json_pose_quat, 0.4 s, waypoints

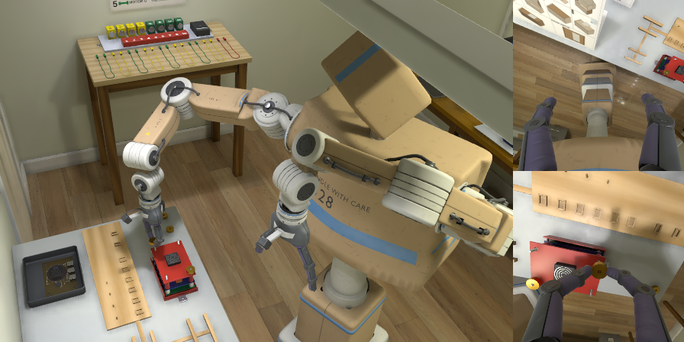R 268 -510 942, 0 0 -100, -24 -97 0, 19, tips 0 -17 146, 0 19 146. L 284 -21 1233, 0 0 -100, 0 -100 0, 126, tips 0 75 146, 0 -74 147. Base. Camera 915 410 2095, -60 -50 -62, -67 74 5
{"right": {"position": [0.268, -0.510, 0.942], "rotation": [0.002, -0.993, 0.118, -0.002], "gripper": 0.019, "thumb": [0.000, -0.017, 0.146], "index": [0.000, 0.019, 0.146]}, "left": {"position": [0.284, -0.021, 1.233], "rotation": [0.001, -1.000, 0.000, 0.001], "gripper": 0.126, "thumb": [0.000, 0.075, 0.146], "index": [0.000, -0.074, 0.147]}, "base": [0.000, 0.000, 0.000]}

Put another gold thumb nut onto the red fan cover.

{"right": {"position": [0.267, -0.509, 0.937], "rotation": [0.002, -0.993, 0.119, 0.003], "gripper": 0.004, "thumb": [0.000, -0.006, 0.142], "index": [0.000, 0.002, 0.140]}}
